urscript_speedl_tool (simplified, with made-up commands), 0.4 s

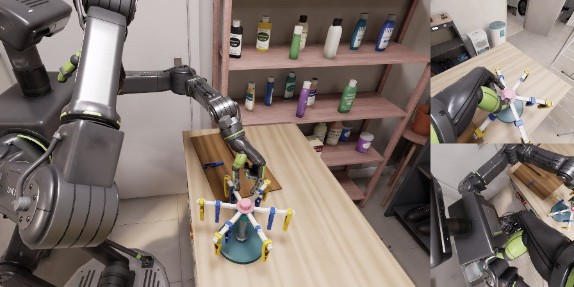R -275 232 525, -82 57 -1, 41 60 69, 49, tips 15 15 124, 21 79 125, 4 79 125, -12 80 122, -27 82 110. L 93 537 533, -18 85 -49, -98 -11 17, 14, tips 15 -27 124, 15 -68 126, 6 -44 74, -10 -40 66, -21 -39 59. Base. Camera 759, 1 59 81, 100 -2 0

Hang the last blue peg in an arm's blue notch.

right: speedl(in_tool([0.001, 0.000, 0.000, 0.00, 0.00, 0.00]), a=5)
right: rq_move(123)
right: set_thumb([0.000, 0.000, 0.000])
right: set_index([0.000, 0.000, 0.000])
right: set_middle([0.000, 0.000, 0.000])
right: set_ring([0.000, 0.000, 0.000])
right: set_little([0.000, 0.000, 0.000])
left: speedl(in_tool([-0.219, 0.131, -0.060, 0.20, -0.14, 0.99]), a=5)
left: rq_move(219)
left: set_thumb([0.000, 0.000, 0.000])
left: set_index([0.000, 0.000, 0.000])
left: set_middle([0.000, 0.000, 0.000])
left: set_ring([0.000, 0.000, 0.000])
left: set_little([0.000, 0.000, 0.000])
set_base([0.000, 0.000, 0.000])
